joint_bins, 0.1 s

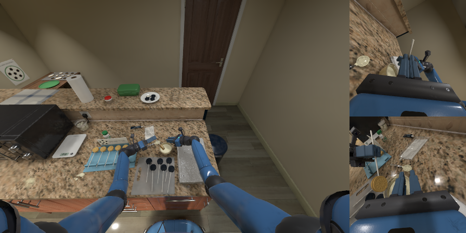R joints -8 25 56 63 -56 112, 654 35 1005, 38 80 -46, 83 -52 -22, 15. L joints 14 18 58 94 -71 131, 636 140 1059, 56 -83 -1, -46 -33 82, 3. Torso joints 845. Base. Camera 113 -2 1776, 72 -1 -69, -2 -100 0

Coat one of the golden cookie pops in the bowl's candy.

128 128 126 129 129 125 41 128 128 128 128 128 128 16 128 128 128 128
